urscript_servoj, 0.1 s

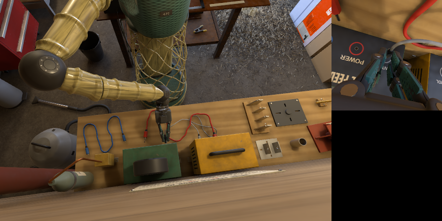R joints 101 29 39 122 16 76 -46, 717 -136 75, 82 -11 -57, 14 99 0, 13. Torso joints 785. Camera 890 -180 974, -33 9 -94, 25 97 0
servoj([1.7626, 0.5026, 0.6799, 2.1351, 0.2757, 1.3321, -0.8107])
rq_move(225)
set_torso([0.785])

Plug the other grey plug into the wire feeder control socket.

servoj([1.7670, 0.5027, 0.6794, 2.1165, 0.2841, 1.3093, -0.8172])
rq_move(254)
